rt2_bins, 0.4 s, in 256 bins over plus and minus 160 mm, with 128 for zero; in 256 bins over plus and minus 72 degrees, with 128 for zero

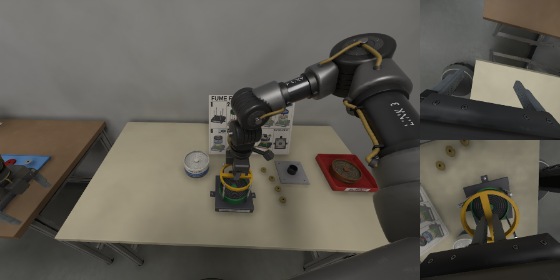R 450 -197 1003, 0 0 -100, -96 27 0, 13. L 501 470 1012, 0 0 -100, 96 -28 0, 110. Base. Camera 130 -19 1519, 70 -17 -69, -24 -97 0

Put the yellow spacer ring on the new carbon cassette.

0 128 128 101 128 128 128 237 128 128 128 128 128 128 0 128 128 128
